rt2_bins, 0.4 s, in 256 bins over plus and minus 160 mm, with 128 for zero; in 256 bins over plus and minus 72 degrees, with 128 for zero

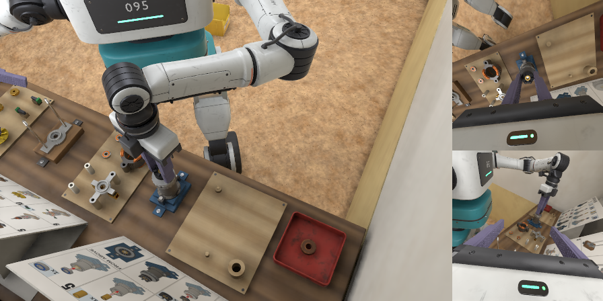R 304 -285 223, 20 91 -36, 98 -17 11, 128. L 450 0 115, 0 0 -100, 74 67 0, 33. Camera 842 119 788, -53 3 -85, 14 99 -6

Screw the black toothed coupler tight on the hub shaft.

0 128 128 128 128 128 128 0 128 128 128 128 128 126 160
